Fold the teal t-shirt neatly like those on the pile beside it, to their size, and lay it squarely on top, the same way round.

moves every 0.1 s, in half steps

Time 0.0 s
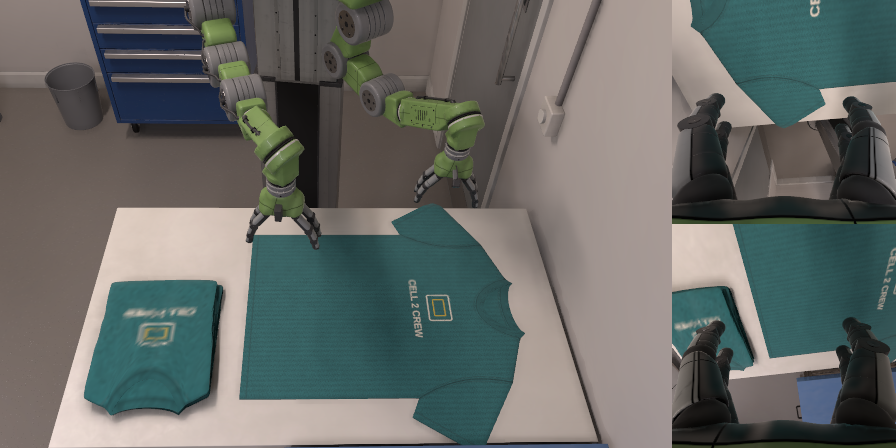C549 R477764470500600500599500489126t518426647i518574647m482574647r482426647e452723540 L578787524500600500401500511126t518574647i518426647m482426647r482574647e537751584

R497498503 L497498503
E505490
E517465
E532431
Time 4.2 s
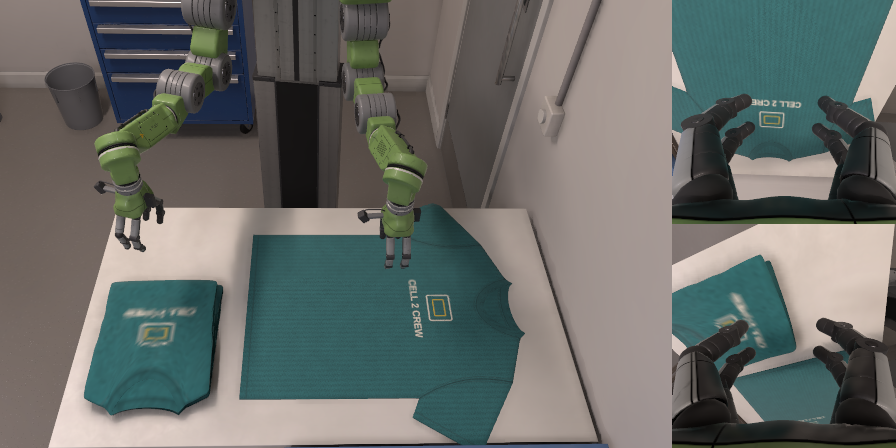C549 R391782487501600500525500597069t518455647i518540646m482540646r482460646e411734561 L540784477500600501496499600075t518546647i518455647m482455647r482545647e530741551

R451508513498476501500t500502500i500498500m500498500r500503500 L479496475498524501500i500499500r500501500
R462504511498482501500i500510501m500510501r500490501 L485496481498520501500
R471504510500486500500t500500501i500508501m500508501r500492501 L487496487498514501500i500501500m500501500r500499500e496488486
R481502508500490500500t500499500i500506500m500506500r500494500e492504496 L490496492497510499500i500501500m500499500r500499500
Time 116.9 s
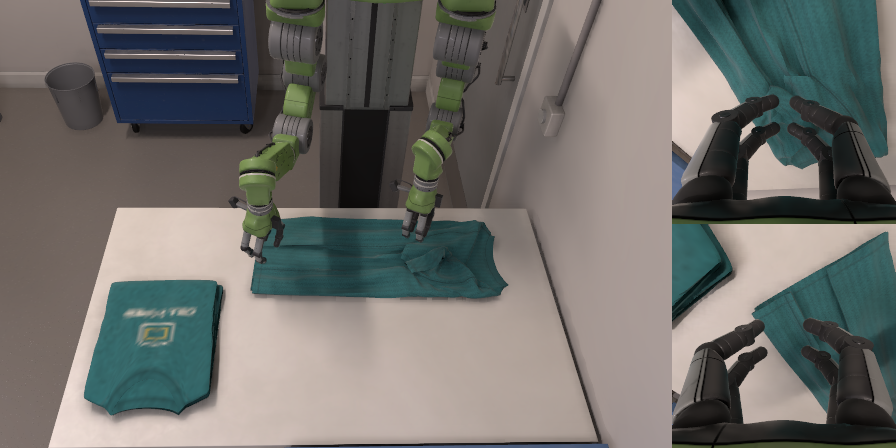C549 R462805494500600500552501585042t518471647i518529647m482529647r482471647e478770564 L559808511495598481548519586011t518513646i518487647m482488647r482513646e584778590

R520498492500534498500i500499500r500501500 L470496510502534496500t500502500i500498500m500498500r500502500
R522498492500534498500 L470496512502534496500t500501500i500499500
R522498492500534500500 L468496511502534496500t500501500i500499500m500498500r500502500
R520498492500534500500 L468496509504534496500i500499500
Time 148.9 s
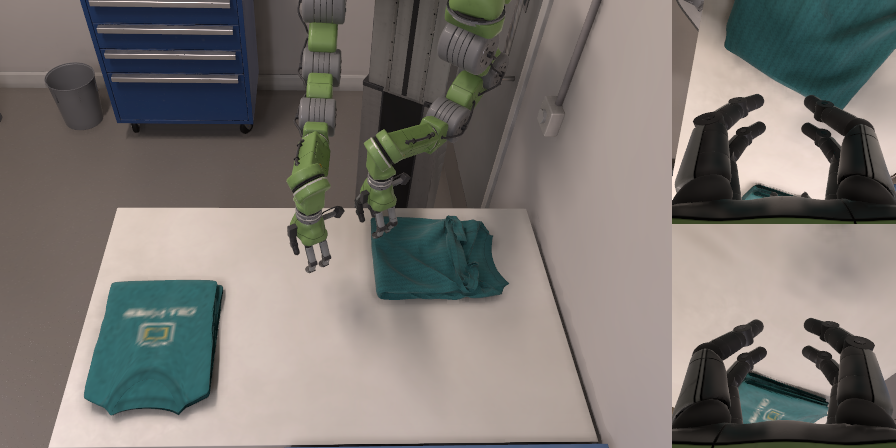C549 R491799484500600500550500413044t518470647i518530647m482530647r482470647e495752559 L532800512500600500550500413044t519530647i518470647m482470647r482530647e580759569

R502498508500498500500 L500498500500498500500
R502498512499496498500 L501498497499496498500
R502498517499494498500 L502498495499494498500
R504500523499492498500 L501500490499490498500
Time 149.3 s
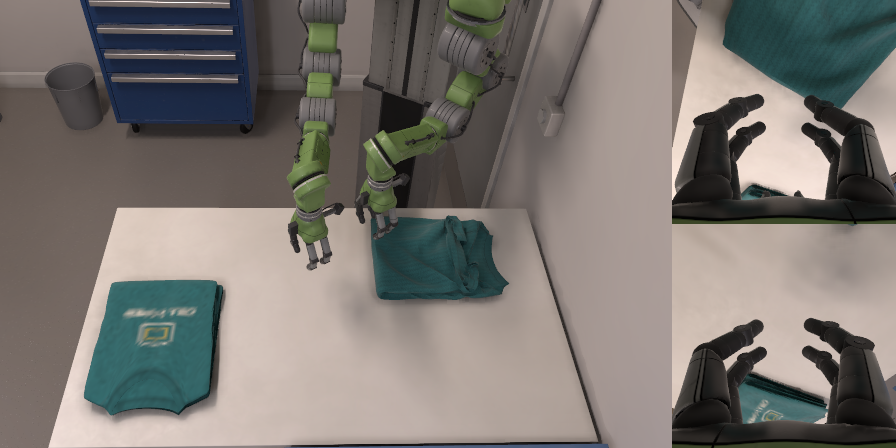C549 R491799486501600500553499415044t518470647i518530647m482530647r482470647e495753561 L533800511500600500553500415044t519530647i518470647m482470647r482530647e580759568

R507498526498488496500 L502500487498488496500
R507500530500486496500 L503500485498486496500
R510500535500484496500 L502500483498486496500
R512502539500482496500 L501500481497482495500
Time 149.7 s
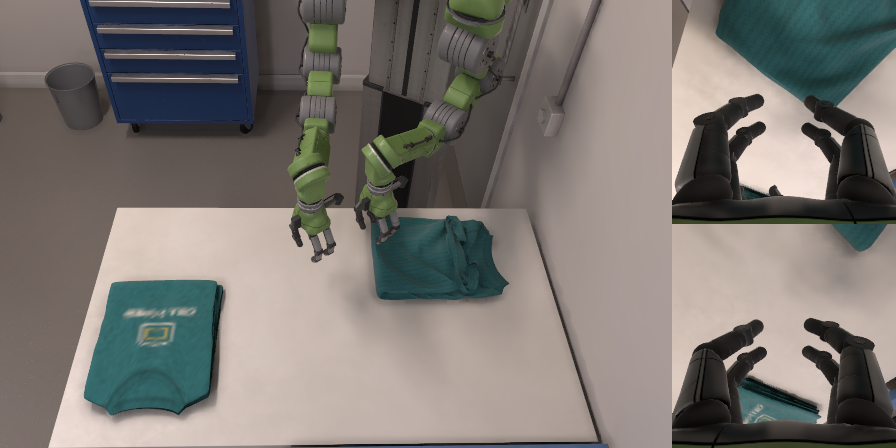C549 R493799492504600499562497421044t518470647i518530647m482530647r482470647e495756567 L533801507503600500562498421044t519530647i518470647m482470647r482530647e578759566

R515504544499480494500 L502500478497480495500
R516504546499478494500 L502502478499478494500
R519504547501478493500 L504504477499478494500
R521504546501478493500 L503504476497478495500
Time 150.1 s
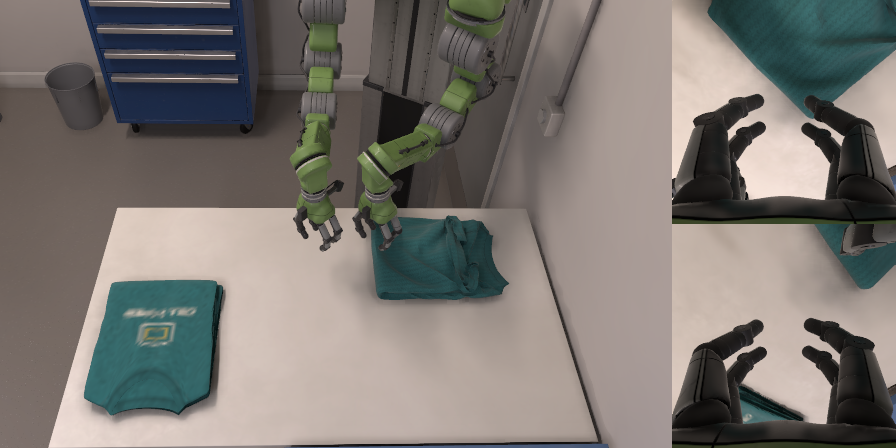C549 R496800501508600499572493431044t518470647i518530647m482530647r482470647e496760576 L534801503507600500572495431044t519530647i518470647m482470647r482530647e575759562

R523506547499478494500 L503504476497478495500
R525508546499476494500 L502506478496476493500
R524508544501476493500 L501506481496476493500
R523508542501478493500 L499506482497478495500
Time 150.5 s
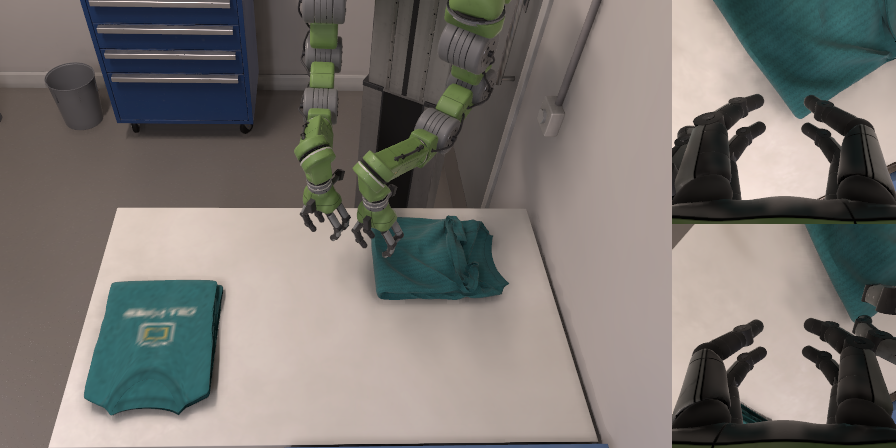C549 R502802511513599499583488446044t518470647i518530647m482530647r482470647e497762584 L534803497513599500583489446044t519530647i518470647m482470647r482530647e572759557

R525508541499478494500 L499506482497478495500
R527508540498476492500e503508519 L499506482497478495500e488490482
R528510539498476492500 L499508482497476495500e488488482
R528512539496478493500 L500508484496478493500e486492483
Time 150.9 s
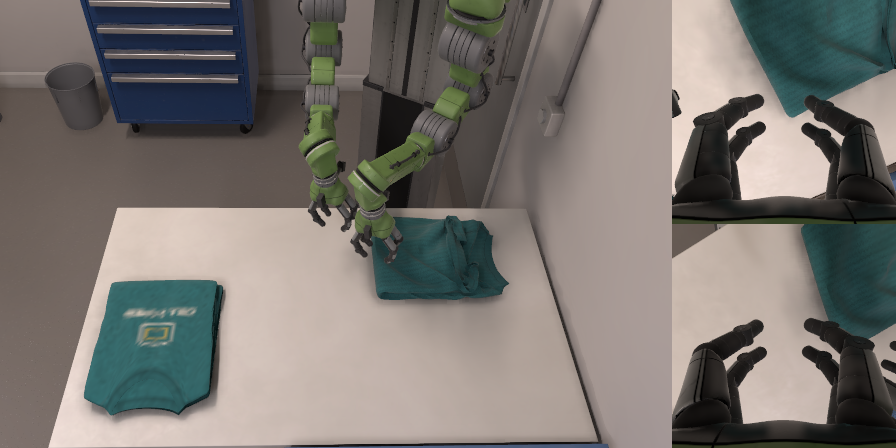C549 R508804519518598500590483461044t518470647i518530647m482530647r482470647e498765592 L534805493517599501591485461044t519530647i518470647m482470647r482530647e569758553

R530514538495478491500 L499510487495478491500e487496484
R532514537495478491500e503510535 L498510488493478492500e485500485
R534516536495478491500e503510535 L498514488493480492500e485506485
R537518534495478491500e504512532 L498516488493480492500e484506484
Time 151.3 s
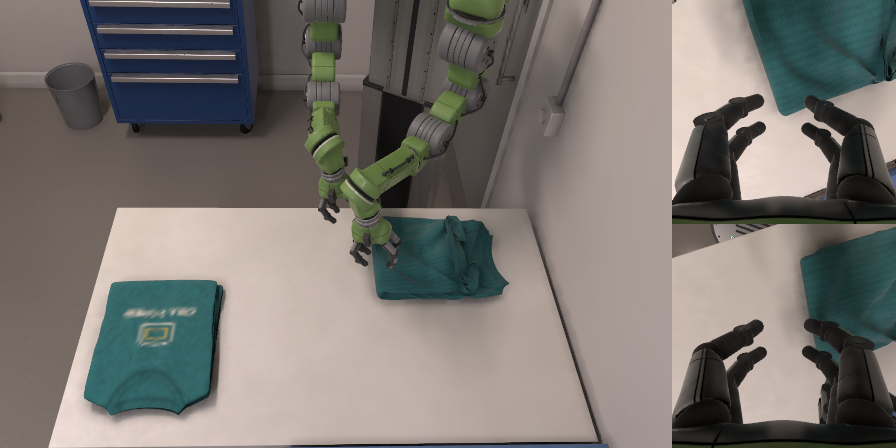C549 R515807526524597500594476477044t518470647i518530647m482530647r482470647e498768600 L534808490523597501594477476044t519530647i518470647m482470647r482530647e566758550

R539520533495480491500 L498518488495478491500
R538520532495480491500 L499518489495478491500
R537520530496480493500 L497518490493482492500
R535518526496482493500 L498518492493484492500
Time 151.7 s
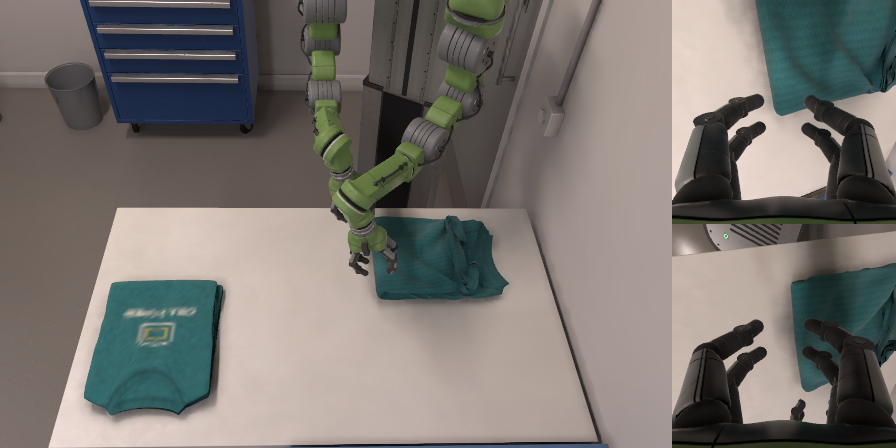C549 R523812533529596500595471492044t518470647i518530647m482530647r482470647e499771606 L533812487530596501595471491044t519530647i518470647m482470647r482530647e563759547

R531518524496484493500 L499516494494484494500
R527514520496486493500 L500514496495486496500
R525512516497488495500 L498512496496490497500
R520510512498492496500 L499508498498492496500
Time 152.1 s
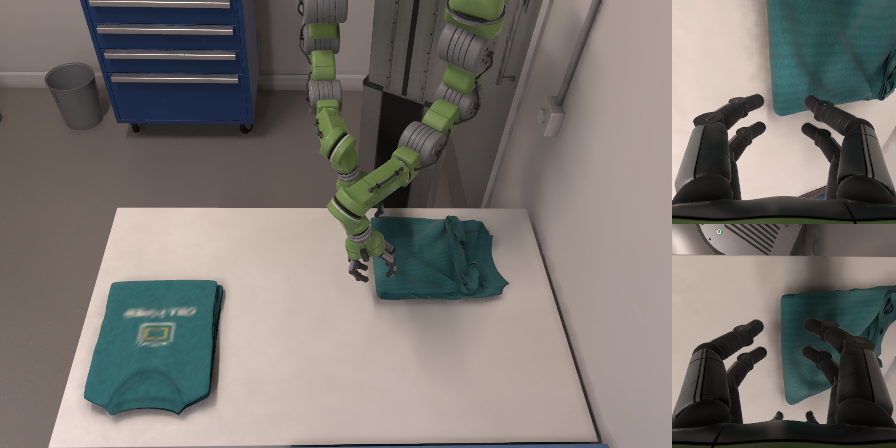C549 R529815536533594501594467501044t518470647i518530647m482530647r482470647e499774610 L533815486533594501594467501044t519530647i518470647m482470647r482530647e561761545

R515508510499494498500 L500506500498494496500
R508504507499496498500 L500504500499496498500
R506504506499496498500 L500502500
L501500502498498501500
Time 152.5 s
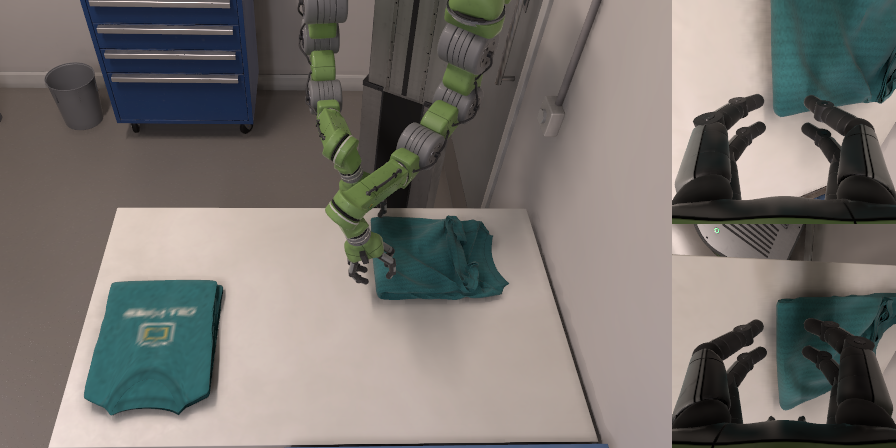C549 R531816537534594502594466505044t518470647i518530647m482530647r482470647e500775611 L533816485534594502594466504044t519530647i518470647m482470647r482530647e560761544

hold
R501498502
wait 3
R503500501 L501500502
R505502502 L503502501
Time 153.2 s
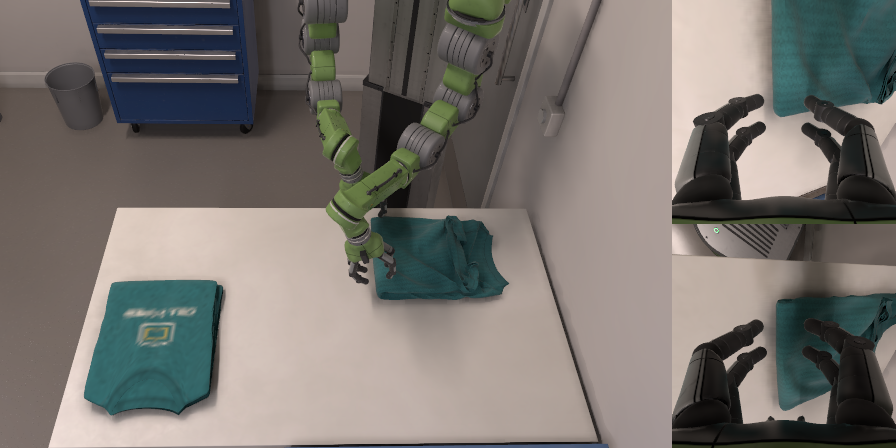C549 R531816537534594502594466505044t518470647i518530647m482530647r482470647e500775611 L533816485534594502594466505044t519530647i518470647m482470647r482530647e561762544

R508504502499502503500 L507504501501500502500
R511506503500502504500 L510506501499500503500
R515510503500500504500 L514512501500500504500
R520514503498500505500 L516514500499500507500
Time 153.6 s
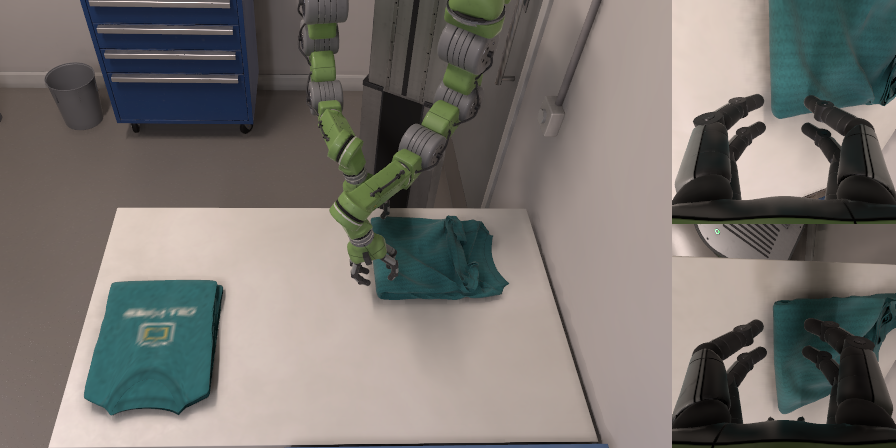C549 R533818537532595502595468504044t518470647i518530647m482530647r482470647e500775610 L535818485532595502595468504044t519530647i518470647m482470647r482530647e562763545

R520518503499502507500 L518518499499500507500
R520520503500502509500 L516520500499500507500
R517522502500502509500 L513522499499500510500
R513524502499504507500 L510524501499500510500
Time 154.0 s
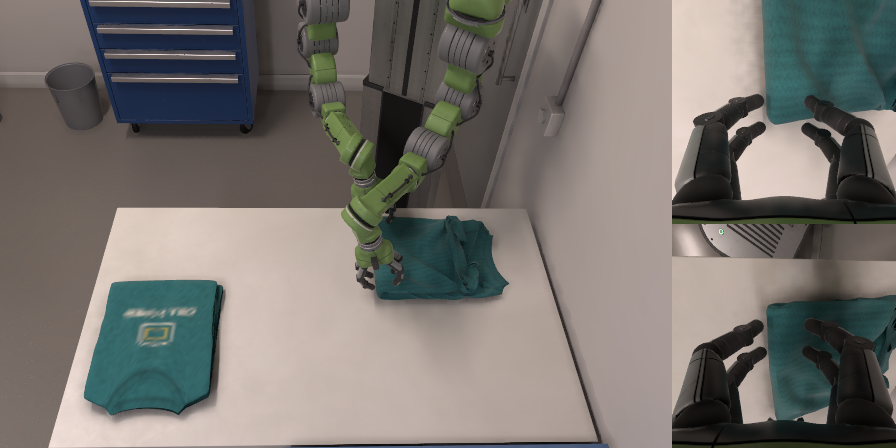C549 R537822537526597502596474503044t518470647i518530647m482530647r482470647e501776610 L538823485526597501596474505044t519530647i518470647m482470647r482530647e566767547

R508526502499502507500 L507526501499500507500
R504526503 L504524503
R501522502499502503500 L501522502499500503500
R499520503 L498520501
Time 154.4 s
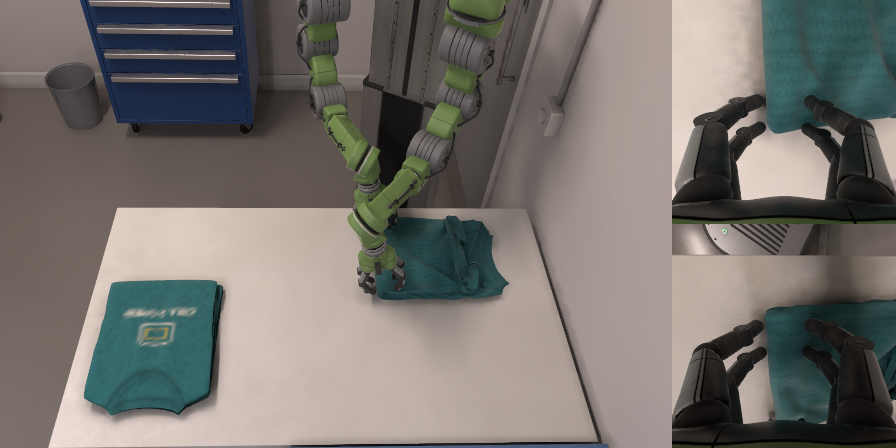C549 R538828537523597501597477501044t518470647i518530647m482530647r482470647e502778610 L539828485523597501597477505044t519530647i518470647m482470647r482530647e567770548

R499516503 L499516503
R501512502 L501512502
R500508500 L501508502
R499506503
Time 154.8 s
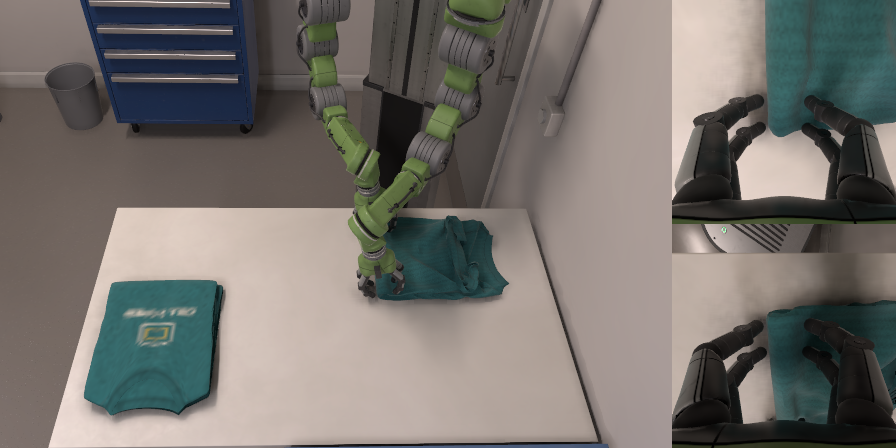C549 R538831537522597501597478501044t518470647i518530647m482530647r482470647e502778610 L539831484522597501597478505044t519530647i518470647m482470647r482530647e567771548

R499502503
Rt500502500i500498500m500498500r500502500 Lt500498500i500502500m500502500r500498500
Rt500506499i500490498m500490498r500510498 L499502503t500494498i500507498m500508498r500493498
R498502501t500514496i500478494m500479494r500521494 Lt500488497i500516496m500517496r500484496
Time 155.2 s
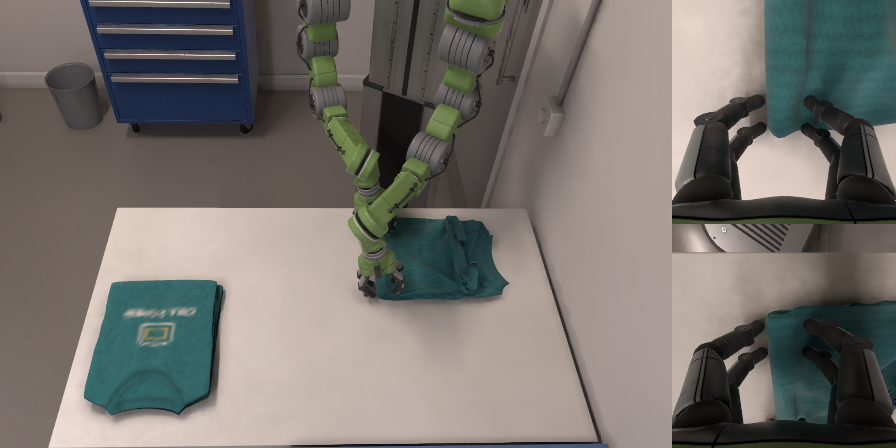C549 R538831538522597501597478501039t518472646i518528647m482528646r482473646e501779610 L539831485522597501597478505040t519528647i518472646m482472647r482528646e567772548

Rt500524491i500466486m500466486r500533486 L496500502t500480493i500527490m500527490r500473490
R496500502t500521492m500471488r500527488 Lt500476491i500532486m500532486r500468486
R496500502t500508499i500491498m500488497r500510498 L496500502t500484494i500520492m500519492r500480492
R496500502t500502502i500499502m500493500r500506501 Lt500491498i500510498m500510497r500488497
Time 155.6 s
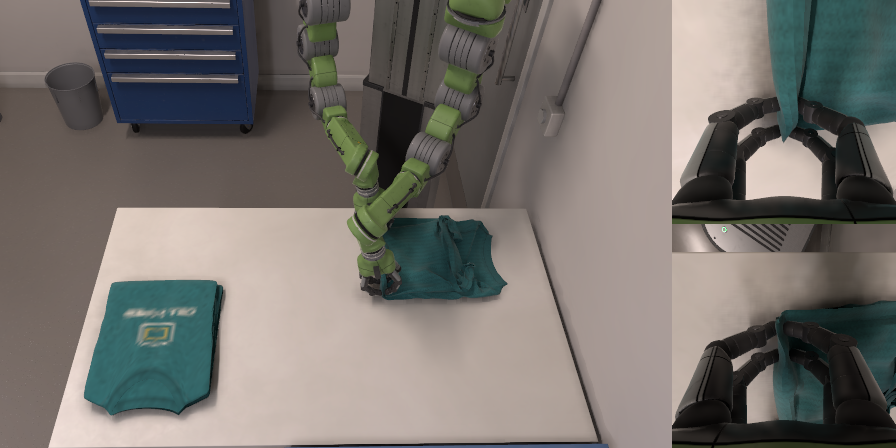C549 R537831538522597501597478501001t518489642i518506640m482511642r482490642e501779610 L538831485522597501597478505007t519514643i518491640m482491641r482511641e567772548

R496502502t500499502i500502503m500497501r500502501 L496502502t500495499i500504500m500504499r500493499
R496502502t500494502i500508504m500503502r500496502 Lt500501502i500496503m500496503r500502502
Rt500491503i500512504m500508503r500491503 L498502501t500506503i500490505m500490505r500509504
R498502501t500494502m500506502r500493502 L498502501t500504503
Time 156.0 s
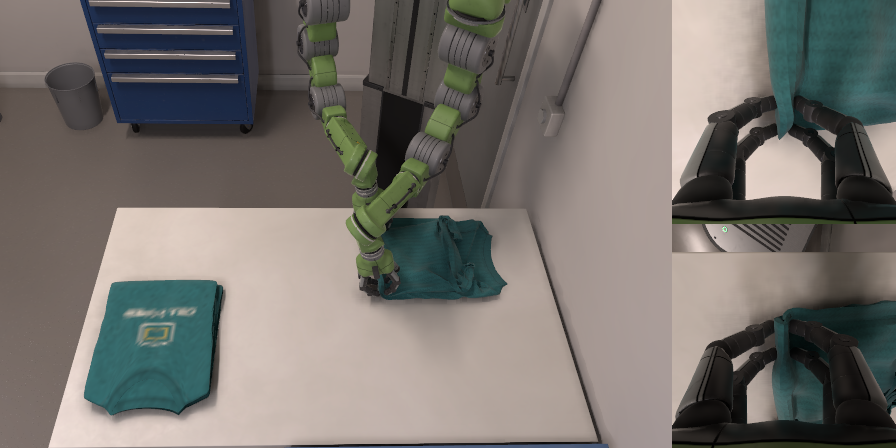C549 R536832538523597501597477501015t518483645i518514645m482515645r482485645e501779611 L538832485522597501597478505015t519517645i518485645m482486645r482514644e567772548

R498502501i500505502m500505502r500495502 L498502501t500504502i500494503m500493503r500507503
R498500501t500502500i500500501m500501501r500501500 L498502501t500500501i500500501m500500501r500501502
R498500501t500507498i500489496m500490497r500512496 L498502501t500494498i500510497m500510497r500491498
R498502501t500517493i500474488m500475489r500526488 L498502501t500486495i500521492m500521492r500480492
